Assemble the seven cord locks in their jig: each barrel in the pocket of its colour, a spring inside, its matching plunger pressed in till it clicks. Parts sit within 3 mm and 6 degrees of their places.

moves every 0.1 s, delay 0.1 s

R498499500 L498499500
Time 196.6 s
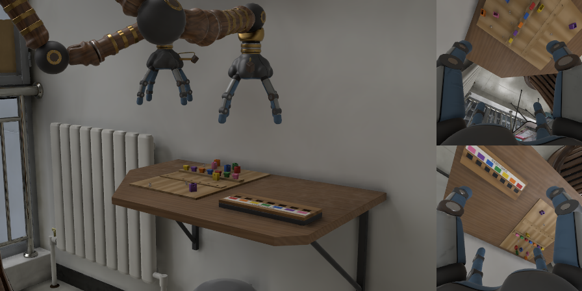C509 R518539634500600500436500577195t500390679i609500679m500609679r391500679e459475547 L448534728500600500564500423195t500610679i610500679m500390679r390500679e357496687

Ri503500499r497500499
Ri513500494r487500494
Ri523500489r477500489
Ri526500486r474500486
Ri521500486r479500486
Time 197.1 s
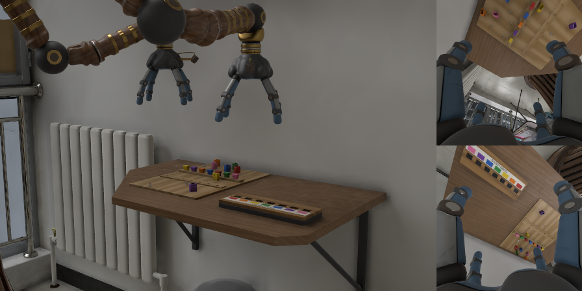C509 R518539634500600500436500577195t500390679i627500671m500609679r373500671e459475547 L448534728500600500564500423195t500610679i610500679m500390679r390500679e357496687

Ri514500489r486500489
Ri505500495r495500495
Ri508500493r492500493
Ri506500495r494500495
Rt500506500m500494500 L496499499
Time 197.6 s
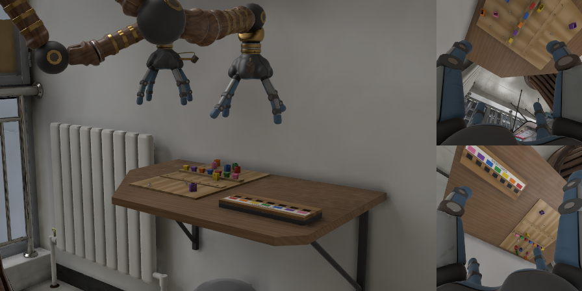C509 R518539634500600500436500577195t500390679i643500661m500609679r357500661e459475547 L448534728500600500564500423195t500610679i610500679m500390679r390500679e357496687

Rt500512500m500489500 L493498497
Rt500511500m500489500 L490497495e502502485
R498500500t500509500m500489500 L492494497500500499500e510499473
Rt500506500m500489500 L495493498501500499500e515496470
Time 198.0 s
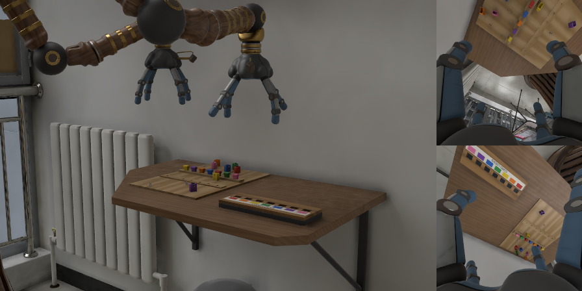C509 R518539634500600500436500577178t500401679i646500658m500599679r354500658e459475547 L446533727500600500564500423195t500610679i610500679m500390679r390500679e356497684

Rt500505500m500489500 L494496498e515495470
R499499500t500505500m500489500 L490501495500500501500e513495469
Rt500507500m500489500 L489502494e509497476
Rt500508500m500489500 L490501495e504498486
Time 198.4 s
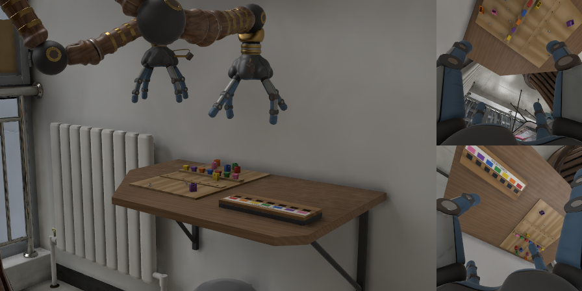C509 R518539634500600500436500577157t500409679i646500657m500586679r354500657e459475548 L443532725501600500564499423195t500610679i610500679m500390679r390500679e360496670

Rt500508500m500489500 L491499497e502499492
Rt500508500m500489500 L492498497e503498493
Rt500508500m500489500 L492498497e504498491
Rt500508500m500488500 L493497497e506497490
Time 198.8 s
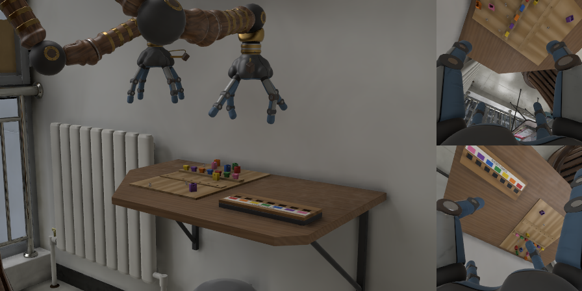C509 R518539634500600500436500577130t500421679i646500657m500570679r354500657e459475548 L439532724501600500564500423195t500610679i610500679m500390679r390500679e360497664

Rt500508500m500488500 L493497497e506496489
Rt500508500m500488500 L490497495e505496485
Rt500511500m500487500 L482495492e505495474
Rt500512500m500487500 L477495489e504494469
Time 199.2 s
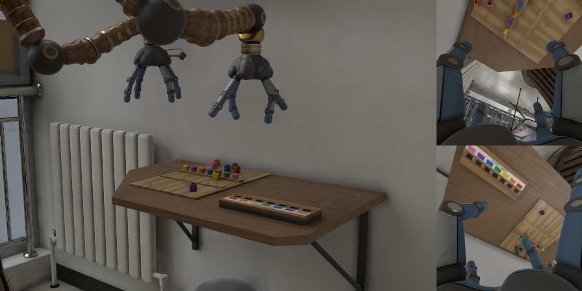C509 R518539634500600500436500577109t500430679i646500657m500558679r354500657e459475548 L437531722501600500564500423195t500610679i610500679m500390679r390500679e360496659

Rt500512500m500487500 L481495490500500501500e504495476
Rt500513500m500487500 L488497494e504495487
Rt500513499m500487499 L494499499e505496495
Rt500513499m500486499
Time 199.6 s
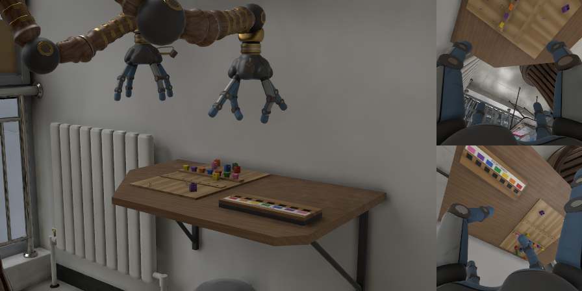C509 R518539634500600500436500577077t500445679i646500657m500542679r354500657e459476548 L429529719501600500564500423195t500610679i610500679m500390679r390500679e360495649

Rt500513500m500487500
Rt500512500m500488500
Rt500512500m500494500 L498499499
Rt500512500m500495500
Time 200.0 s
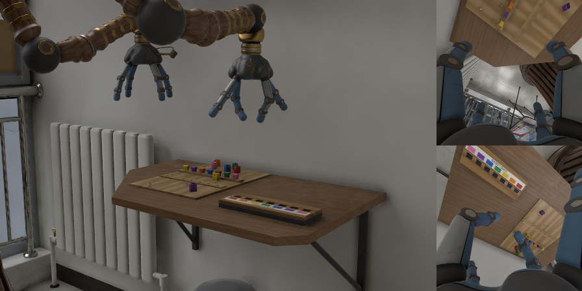C509 R518539634500600500436500577045t500462679i646500657m500527679r354500657e459475548 L429529719500600500564500423195t500610679i610500679m500390679r390500679e360495649

R497498499t500512500m500497500 L497499499
R497497500t500503498m500493497 L496498499
Rt500513492i497500503m500477487r503500503
R498498500t500503500i499500500m500501500r501500500
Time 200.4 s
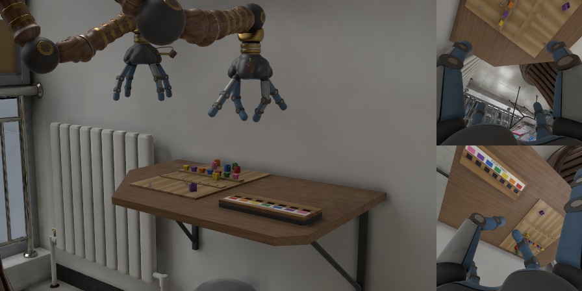C509 R517539634500600500436500577024t500475678i646500658m500519678r354500658e459476547 L429529718500600500564500423195t500610679i610500679m500390679r390500679e360495648

Rt500508498i498500501m500491496r502500501
Rt500514493i495500504m500482488r505500504
R498499499t500496503i502500498m500508504r498500498
R499499497t500492506 B500500502
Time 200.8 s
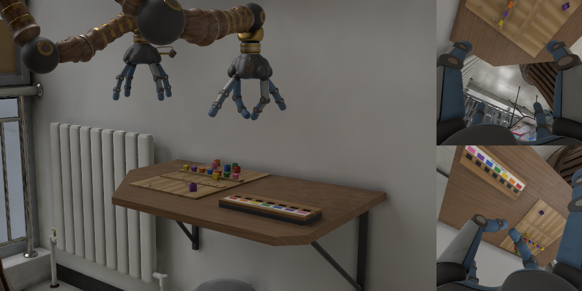C509 R517539634500600500436500577000t500488672i642500661m500503669r358500661e459476547 L429529718500600500564500423195t500610679i610500679m500390679r390500679e360495648

R499499494500501500500 B500500504
R500499491500502500500 B500500507
R500499489 B500500509
R500499486500502500500 B500500511
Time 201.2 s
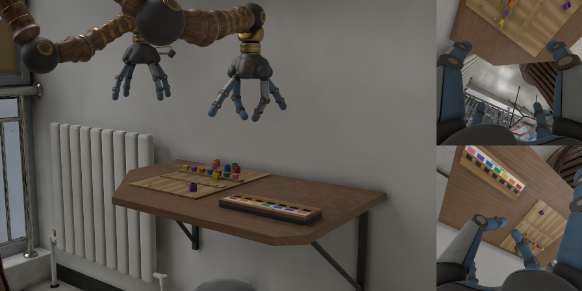C509 R517539634500600500436500577022t500478679i645500657m500521679r355500657e459476547 L427529720500600500565500424195t500610679i610500679m500390679r390500679e359495649

R501499482500503500500 B500500513
R501499480500503500500 B500500515
R501498478500503500500 B500500516
R502498476500504500500 B500500518
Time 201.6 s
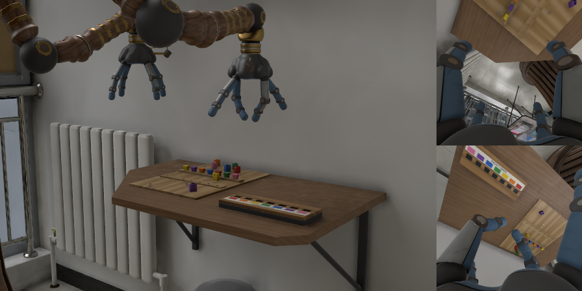C509 R517539633500600500436499577023t500478679i646500657m500521679r354500657e458477547 L423529723500600500568500426195t500610679i610500679m500390679r390500679e358495650

R502499474499504500500 B500500520
R502500473499504500500 B500500521
R502499471500504500500 B500500522
R503498470500505500500 B500500522
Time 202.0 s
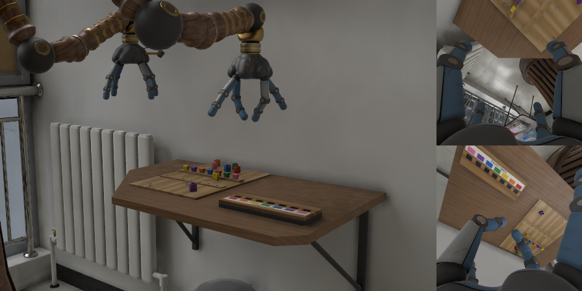C509 R517539633500600500436500577023t500478679i646500657m500521679r354500657e458478548 L416529729500600500572500430195t500610679i610500679m500390679r390500679e355495652

R503499469499505500500 B500500523
R503499469499505500500e492499482 B500500524
R502499469500505500500 B500500524
R502499469500505500500 B500500523
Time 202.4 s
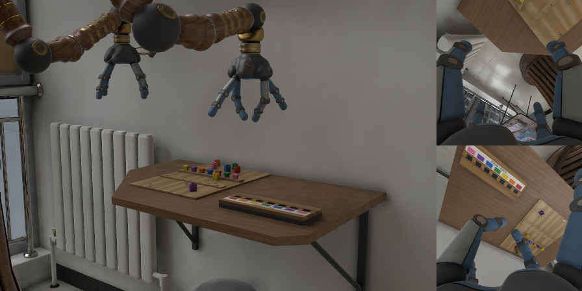C509 R517538634500600500437500577023t500478679i646500657m500521679r354500657e456479549 L406529735500600500577500436195t500610679i610500679m500390679r390500679e351495654

R502499469500504500500 B500500523
R503498470499504500500 B500500523
R503499471499504500500 B500500522
R503499472500504500500 B500500521
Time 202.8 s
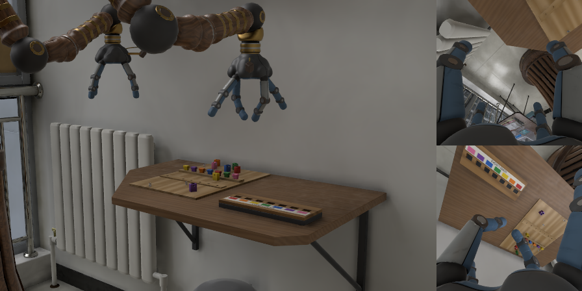C509 R517538633500600500436500577023t500478679i646500657m500521679r354500657e455480550 L398529740500600500581500441195t500610679i610500679m500390679r390500679e349495655

R502499474500504500500 B500500519
R501499476500504500500 B500500518
R501499478499503500500 B500500517
R501499481499503500500 B500500515
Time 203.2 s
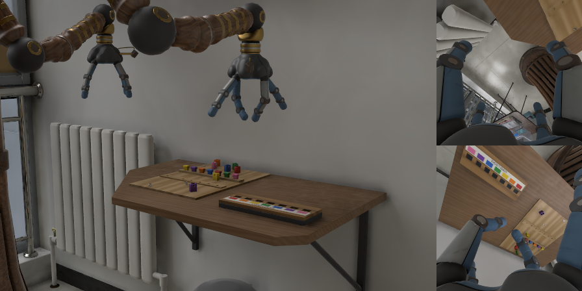C509 R517539633500600501436499577023t500478679i646500657m500521679r354500657e454481551 L389529744500600500585500447195t500610679i610500679m500390679r390500679e345495657

R501499483500503500500 B500500513
R501499485500502500500 B500500511
R501498488500502500500 B500500509
R500498492 B500500506
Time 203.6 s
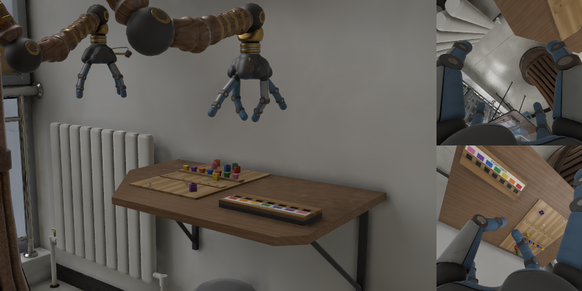C509 R517539634500600500436500577023t500478679i646500657m500521679r354500657e453481552 L384529746500600500587500450195t500610679i610500679m500390679r390500679e344495657

R499499494 B500500504
hold
hold
hold
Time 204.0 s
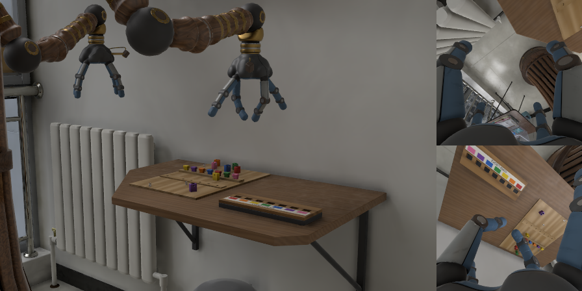C509 R517539634500600500436500577023t500478679i646500657m500521679r354500657e453481552 L382529747500600500587500451195t500610679i610500679m500390679r390500679e343495657

R499500499 L498500500
R498504499e502505501 L498505499e502504501
R498511500e502512501 L498512499e502512501
R498518500e502519502 L499519499e502518501
R499523500e501522502 L499523500e501521501
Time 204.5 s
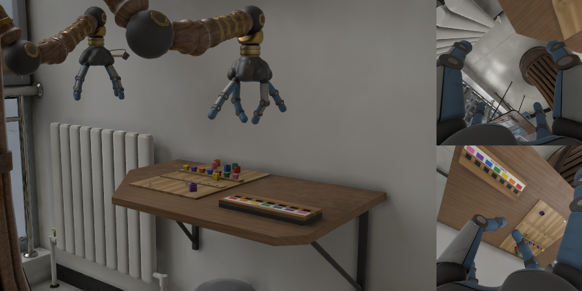C509 R517541634500600500436500577023t500478679i646500657m500521679r354500657e453484552 L382532747500600500587500451195t500610679i610500679m500390679r390500679e343497657

R499526500e500523502 L499526500e500522500
R499523499e500522501 L499523500e500521500
R498519499e501520501 L499520499e501520500
R498519499e501520501 L498520499e501520500
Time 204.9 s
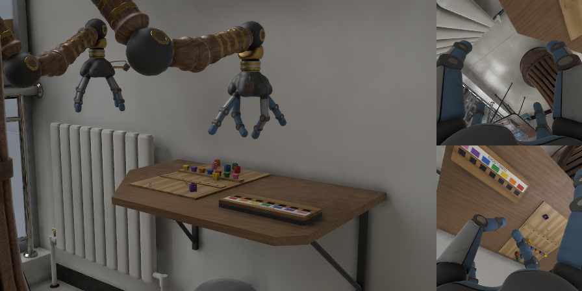C509 R517554634500600500436500577023t500478679i646500657m500521679r354500657e452496553 L383544747500600500587500451195t500610679i610500679m500390679r390500679e343509657

R498519500e502520501 L498520499e502519500
R499519500e502520502 L499520499e502519501
R499519500e502520501 L499519500e502519501
R499520499e501520501 L498519500e502520501
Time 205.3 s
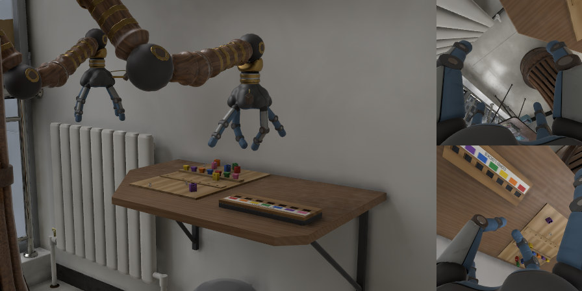C509 R517561634500600500436500577023t500478679i646500657m500521679r354500657e452503553 L383552747500600500587500451195t500610679i610500679m500390679r390500679e343516657

R498518499e502520501 L499518499e502519501
R498513500e503518501 L499514499e504518501
R499506500e504512501 L498507500e505511501
Le503503501
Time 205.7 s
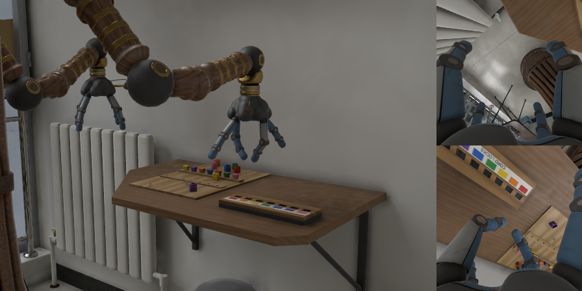C509 R517569634500600500436500577023t500478679i646500657m500521679r354500657e452512552 L383560747500600500587500451195t500610679i610500679m500390679r390500679e343525657

hold
hold
hold
Rt500502499 L499500499
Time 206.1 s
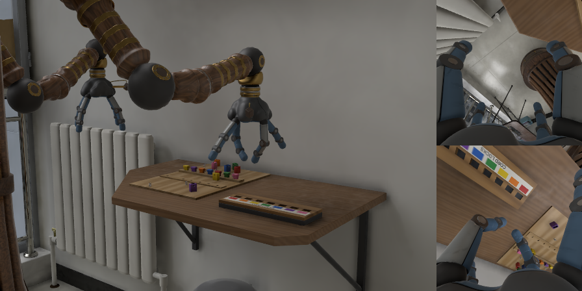C509 R517570634500600500436500577023t500478679i646500657m500521679r354500657e453513552 L382560747500600500587500451195t500610679i610500679m500390679r390500679e344526657

R498494500t500506499m500495500
R497487503
R493484515t500505500m500495500
R488484529t500504501m500495500
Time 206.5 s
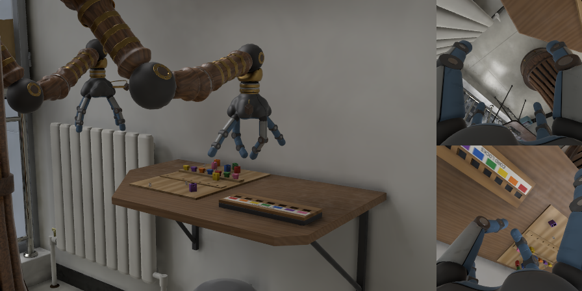C509 R516566636500600500436500577013t500484679i646500657m500517679r354500657e454512554 L382560747500600500587500451195t500610679i610500679m500390679r390500679e344526657

R484489540500499500500t500504500m500495500
R482495546500498500500t500505500m500494500
R481498548500497500500t500506500m500494500
R481499548500497500500t500505500m500494499
